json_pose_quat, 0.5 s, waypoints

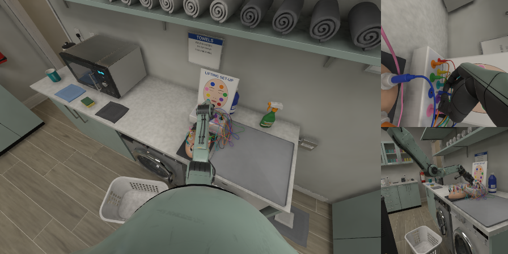R 827 -56 117, 26 -54 -80, 89 45 -2, 0, tips 22 45 128, 25 69 131, 8 54 76, -13 52 68. Base. Camera 104 8 912, 60 7 -80, 11 -99 0
{"arm": {"position": [0.827, -0.056, 0.117], "rotation": [0.266, 0.495, 0.809, -0.173], "gripper": 0.000, "thumb": [0.022, 0.045, 0.128], "index": [0.025, 0.069, 0.131], "middle": [0.008, 0.054, 0.076], "ring": [-0.013, 0.052, 0.068]}, "base": [0.000, 0.000, 0.000]}

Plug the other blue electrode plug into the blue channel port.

{"arm": {"position": [0.827, -0.062, 0.106], "rotation": [0.262, 0.535, 0.789, -0.152], "thumb": [0.025, 0.065, 0.116], "index": [0.029, 0.049, 0.118], "ring": [-0.013, 0.052, 0.069]}}
